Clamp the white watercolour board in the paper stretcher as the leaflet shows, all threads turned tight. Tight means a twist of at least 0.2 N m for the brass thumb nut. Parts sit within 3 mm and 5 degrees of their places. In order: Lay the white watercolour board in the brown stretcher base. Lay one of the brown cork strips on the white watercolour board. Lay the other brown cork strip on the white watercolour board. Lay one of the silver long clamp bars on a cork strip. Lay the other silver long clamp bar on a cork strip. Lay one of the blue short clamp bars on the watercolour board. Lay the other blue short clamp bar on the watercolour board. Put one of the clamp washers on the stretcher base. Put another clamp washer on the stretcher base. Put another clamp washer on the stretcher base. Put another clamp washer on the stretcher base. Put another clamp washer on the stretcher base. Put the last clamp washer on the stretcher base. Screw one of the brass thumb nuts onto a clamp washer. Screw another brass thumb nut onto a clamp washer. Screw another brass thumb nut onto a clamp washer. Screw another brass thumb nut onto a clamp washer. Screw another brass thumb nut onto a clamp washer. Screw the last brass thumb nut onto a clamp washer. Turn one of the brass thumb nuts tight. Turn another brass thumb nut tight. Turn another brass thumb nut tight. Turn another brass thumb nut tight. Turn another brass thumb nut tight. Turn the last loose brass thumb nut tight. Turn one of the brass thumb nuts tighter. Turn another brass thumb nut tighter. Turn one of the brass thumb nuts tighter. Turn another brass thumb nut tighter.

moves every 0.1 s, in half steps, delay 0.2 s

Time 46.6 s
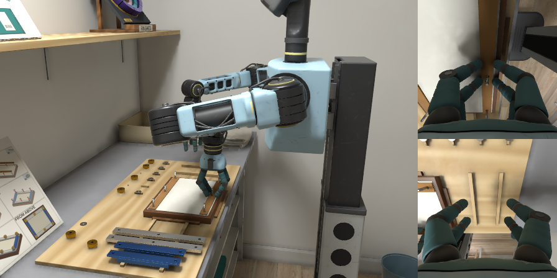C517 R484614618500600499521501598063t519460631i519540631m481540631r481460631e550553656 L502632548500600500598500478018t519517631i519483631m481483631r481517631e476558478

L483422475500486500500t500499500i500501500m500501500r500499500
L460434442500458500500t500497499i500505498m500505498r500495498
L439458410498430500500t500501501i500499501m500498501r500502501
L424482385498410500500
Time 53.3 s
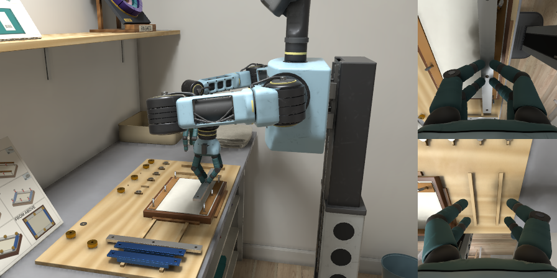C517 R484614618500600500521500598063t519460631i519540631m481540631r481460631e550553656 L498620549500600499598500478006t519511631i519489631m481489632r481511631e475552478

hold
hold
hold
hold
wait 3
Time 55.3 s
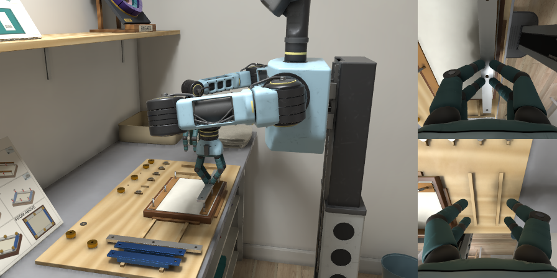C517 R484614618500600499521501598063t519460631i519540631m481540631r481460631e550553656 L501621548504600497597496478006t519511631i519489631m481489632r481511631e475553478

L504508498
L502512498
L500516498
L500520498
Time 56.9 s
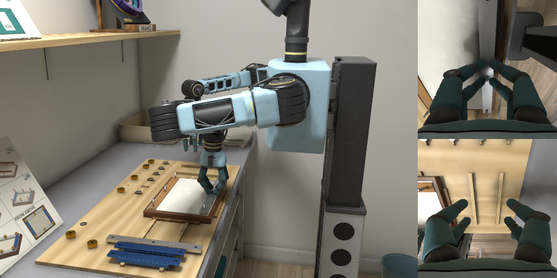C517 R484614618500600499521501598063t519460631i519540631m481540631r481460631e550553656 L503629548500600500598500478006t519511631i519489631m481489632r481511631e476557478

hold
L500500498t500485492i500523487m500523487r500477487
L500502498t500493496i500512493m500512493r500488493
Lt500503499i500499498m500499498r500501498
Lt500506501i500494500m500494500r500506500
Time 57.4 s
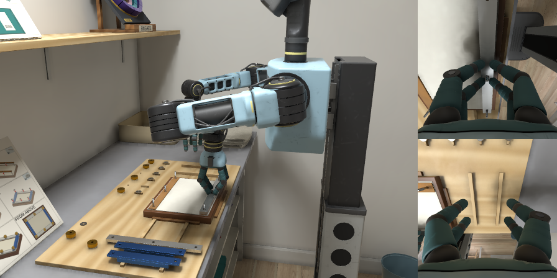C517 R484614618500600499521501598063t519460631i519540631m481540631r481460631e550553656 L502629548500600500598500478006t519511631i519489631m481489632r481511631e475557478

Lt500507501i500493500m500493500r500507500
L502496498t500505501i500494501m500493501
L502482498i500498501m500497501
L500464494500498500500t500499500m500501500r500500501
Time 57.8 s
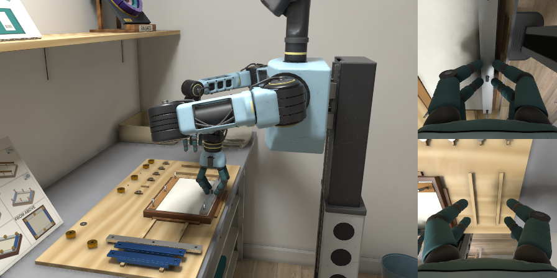C517 R484614618500600499521501598063t519460631i519540631m481540631r481460631e550553656 L502630548500600500598500478017t519517631i519484631m481484631r481516631e476557478

L489442480500488500500t500495498i500507498m500507498r500493498
L476430455500472500500t500498500i500502500m500502500r500498500
L453444420500448500500t500495499i500508498m500508498r500493498
L434470387500428500500t500502501i500499501m500499501r500502501
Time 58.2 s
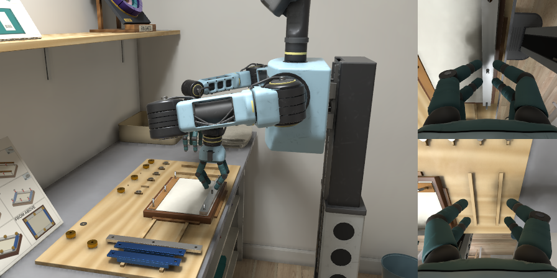C517 R484615618500600499521501598063t519460631i519540631m481540631r481460631e550553656 L501623546500600500598500482014t519515630i519485631m481485630r481515630e475554477

L421492369498414500500t500501501m500498501r500502501
L417500363498410500500
L417500363498408500500
L419500363498408500500
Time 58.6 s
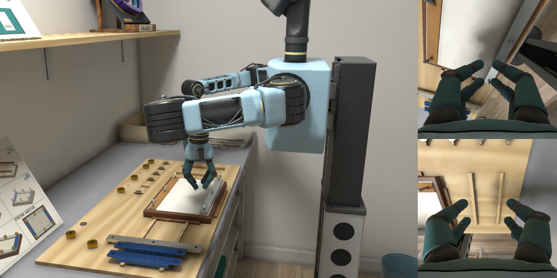C517 R484614618500600499521501598063t519460631i519540631m481540631r481460631e550553656 L490617528500600501597500524013t519515631i519486631m481486631r481515631e477550456

L419500361498408500500i500499500
L419502361498408502500
L419502365498410502500
L425506373498414502500
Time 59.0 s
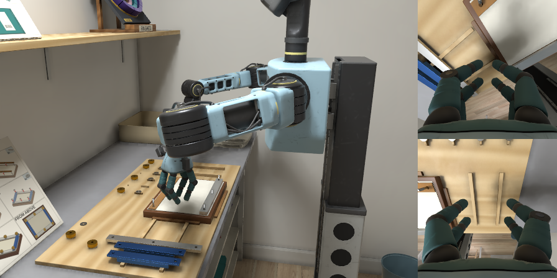C517 R484614618500600499521501598063t519460631i519540631m481540631r481460631e550553656 L475617504500600501570499572014t519515631i519485631m481485631r481516631e489549432

L440522398498432500500
L457540424498450500500
L476556457e506504494
L489562480498488502500
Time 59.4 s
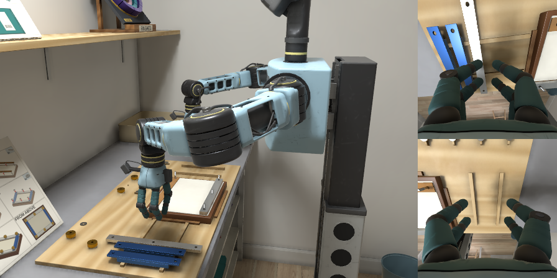C517 R484614617500600500521500598063t519460631i519540631m481540631r481460631e550553656 L463619484500600501529499596015t519515631i519484631m481485631r481516631e501548420

L498548494
L502528498
hold
L502502498
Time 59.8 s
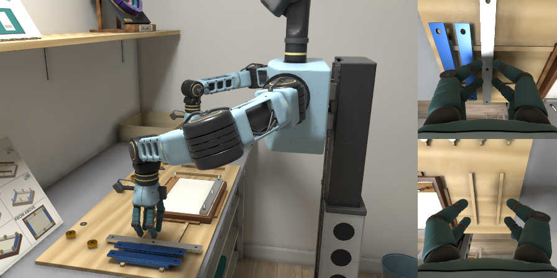C517 R484614618500600500521500598063t519460631i519540631m481540631r481460631e550553656 L460629480500600500521500598015t519515631i519484631m481485631r481516631e501549420

hold
hold
L502500500
hold
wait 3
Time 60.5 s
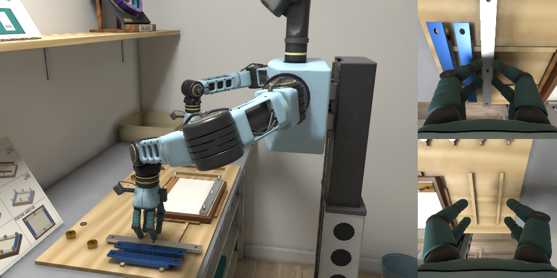C517 R484614617500600500521500598063t519460631i519540631m481540631r481460631e550553656 L460630480500600500521500598015t519515631i519484631m481485631r481516631e501550420

L502498502
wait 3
L500506500
L498514500
L498520500
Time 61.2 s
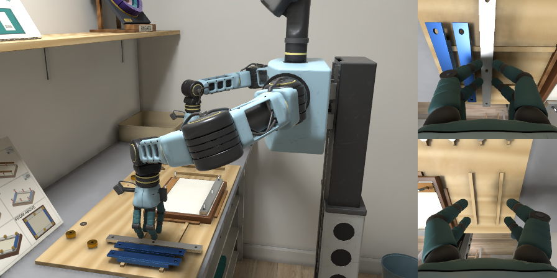C517 R484614617500600500521500598063t519460631i519540631m481540631r481460631e550553656 L460630480500600500521500598015t519515631i519484631m481485631r481516631e501550420

L498522500
L500518500
L502512500t500494500i500505500m500505500r500495500
L502506498
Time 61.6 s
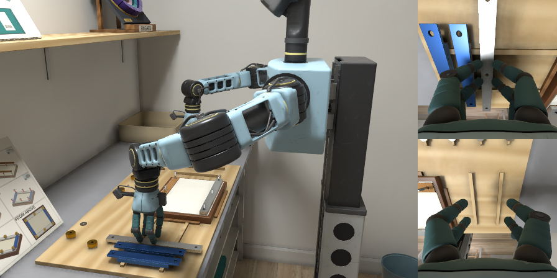C517 R484614617500600500521500598063t519460631i519540631m481540631r481460631e550553656 L460633480500600500521500598015t519515631i519484631m481485631r481516631e500551421

L502504500t500494500i500505500m500505500r500495500
Lt500494500i500506500m500506500r500495500
Lt500499500i500501500m500501500r500495500
Lt500499499r500498500
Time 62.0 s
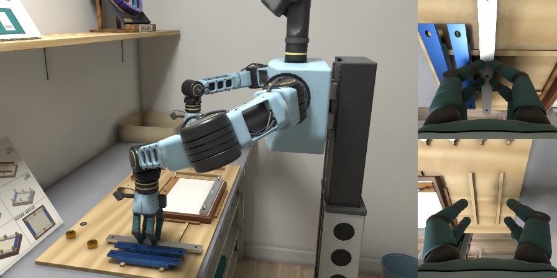C517 R484614618500600500521500598063t519460631i519540631m481540631r481460631e550553656 L460634480499600500521500598006t519510632i519488632m481488632r481511631e500551421

Lt500492496i500512495m500511495r500491496
L502506498t500485493i500521490m500521490r500482490
L502504498t500481490i500528485m500528485r500475485
L502496498
L502486498
L502468498
L502450502502502500500
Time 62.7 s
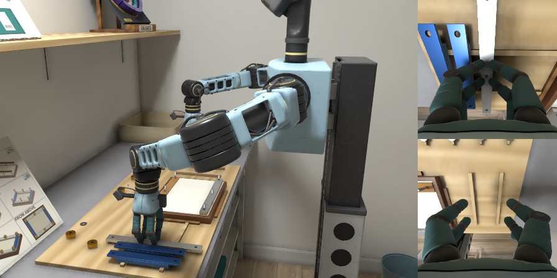C517 R484614618500600500521500598063t519460631i519540631m481540631r481460631e550553656 L460634480499600500521501598006t519510632i519488632m481488632r481510631e500551421

L505428518500508500500
L506414540500520500500
L511428580500546498500
L513456617500572498500
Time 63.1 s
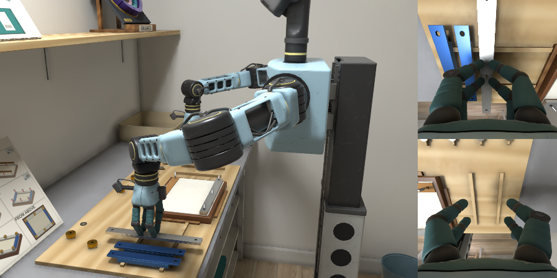C517 R484614617500600500521500598063t519460631i519540631m481540631r481460631e550553656 L460627481499600500523500597006t519510631i519488632m481488632r481510631e501549420

L516484643500588498500e412498593
L518494651500592500500e412500613
L518498653500592500500e419500623
L520498653502592500500
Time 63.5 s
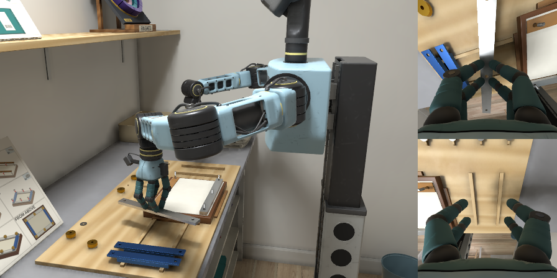C517 R484614617500600500521500598063t519460631i519540631m481540631r481460631e550553656 L462617498500600500556500583006t519510631i519488632m481488632r481510631e491548429

L520498651502592500500
L520498651504590500500
L520500647502588500500
L519502639502584500500
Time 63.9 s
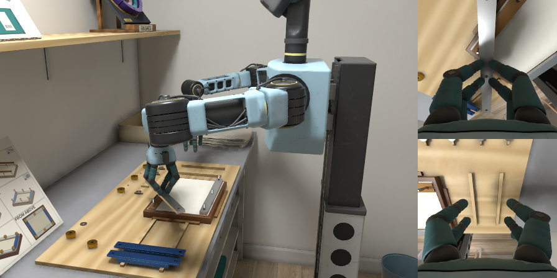C517 R484614618500600500521500598063t519460631i519540631m481540631r481460631e550553656 L464617525501600499592500540006t519510631i519488632m481488632r481510631e478548452

L516508613502568502500
L511514580504548502500
L506516542504526502500
L501514514
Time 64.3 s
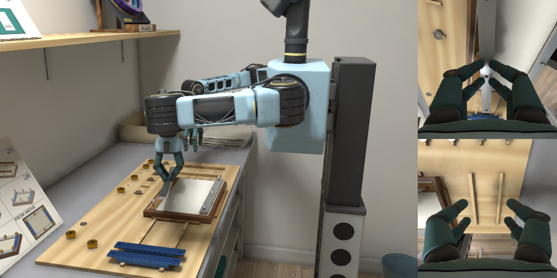C517 R484615618500600500521500598063t519460631i519540631m481540631r481460631e550553656 L467618550501600499600499490006t519510631i519488632m481488632r481510631e474550475

hold
hold
L500500498500500500500
hold
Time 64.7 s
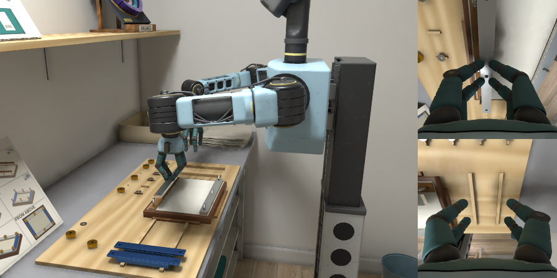C517 R484614618500600500521500598063t519460631i519540631m481540631r481460631e550553656 L468621555500600500598500479006t519510631i519488632m481488632r481510631e475551480

hold
hold
hold
hold
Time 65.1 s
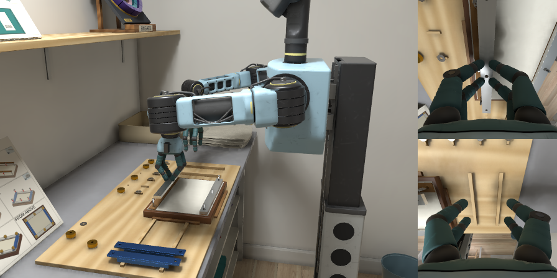C517 R484614618500600499521501598063t519460631i519540631m481540631r481460631e550553656 L468621556500600500598500479006t519510631i519488632m481488632r481510631e475552480

hold
hold
hold
L502498496
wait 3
L496496498500500502500
L492496500500500504500
L486496501500500506500
L486498501500500508500
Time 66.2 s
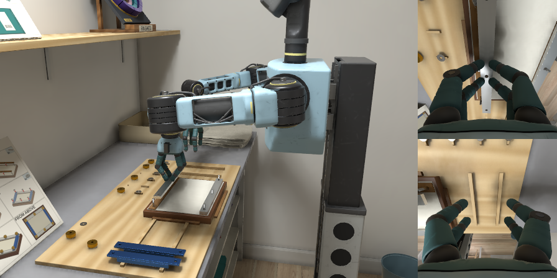C517 R484614618500600499521501598063t519460631i519540631m481540631r481460631e550553656 L468621555500600500598500479006t519510631i519488632m481488632r481510631e475552480

L488498502500500508500
L492500502498500508500
L496500500498500508500
L498502498
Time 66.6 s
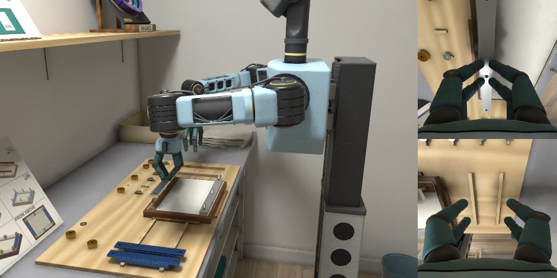C517 R484614618500600499521501598063t519460631i519540631m481540631r481460631e550553656 L465620556496600499598504479006t519510631i519488632m481488632r481510631e475551481

L500506498500500504500
L502512498
L502516498
L502520498
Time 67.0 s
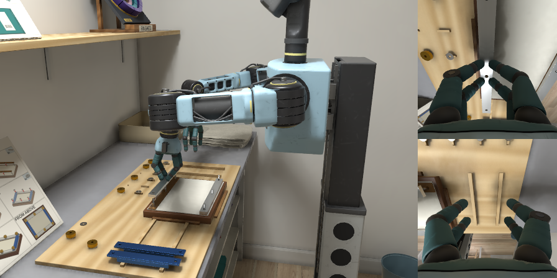C517 R484614618500600499521501598063t519460631i519540631m481540631r481460631e550553656 L464621556492600498597507479006t519510631i519488632m481488632r481510631e475551482

L502520498
L502518498
L502516498
L502514498
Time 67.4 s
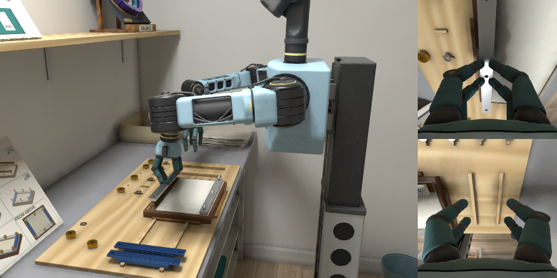C517 R484614618500600499521501598063t519460631i519540631m481540631r481460631e550553656 L464625556492600498597507479006t519510631i519488632m481487632r481510631e475552483

L500514496502500492500
L498514496505500484500
L496510496505500484500
hold
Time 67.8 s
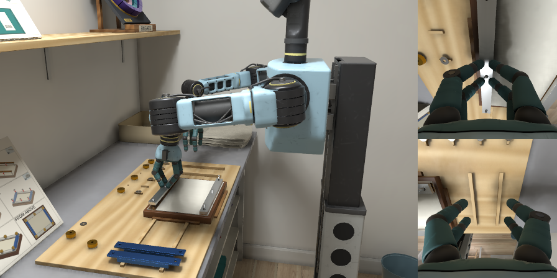C517 R484614618500600499521501598063t519460631i519540631m481540631r481460631e550553656 L464628556493600499597506478006t519510631i519487632m481487632r481510631e475554483

L500498498500500498500
hold
hold
hold
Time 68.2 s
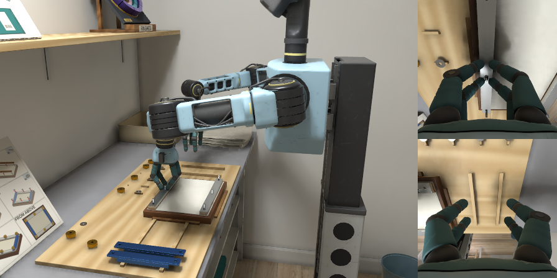C517 R484614618500600499521501598063t519460631i519540631m481540631r481460631e550553656 L464629556500600500598500478006t519509631i519487632m481487632r481510631e476556482

hold
L502500496t500483491i500526486m500525486r500478487
L502502496t500493496i500514493m500514493r500489494
Lt500504499i500500498m500500498r500503499
Lt500508500i500495499m500495499r500508500
Lt500508501i500494500m500494500r500508501
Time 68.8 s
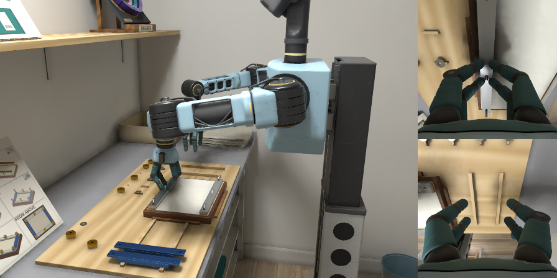C517 R484614618500600499521501598063t519460631i519540631m481540631r481460631e550553656 L464629556500600500598500478006t519510631i519488632m481488632r481510631e476556482

L502496498t500505501r500506501
L502484498i500498500m500498500
L502466496500498500500t500498499i500502499m500501499r500498499
L501444482500492500500t500495498i500507498m500507498r500492498
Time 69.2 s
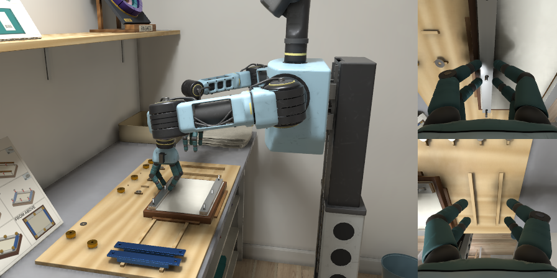C517 R484614618500600499521501598063t519460631i519540631m481540631r481460631e550553656 L464629556500600500598500478019t519518631i519483631m481483631r481517631e476556482

L500430460500482500500t500499500i500501500m500499500r500499500
L497444422500462500500t500497499i500504499m500504499r500495498
L495468384500442500500t500501501i500498501m500498501r500502501
L493488362500428498500m500499501
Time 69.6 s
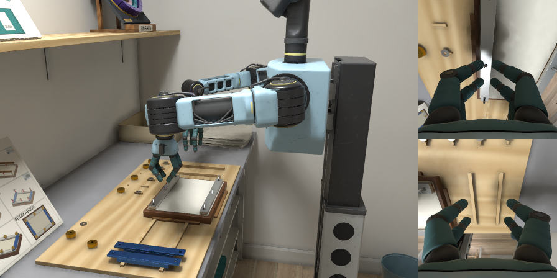C517 R484615618500600499521501598063t519460631i519540631m481540631r481460631e550553656 L464620552500600500599500485013t519515630i519486630m481485630r481514630e475552479

L492496352500422498500r500503501
L494500352498422498500e537490369
L494500352498422500500e547488378
L494500352498424500500
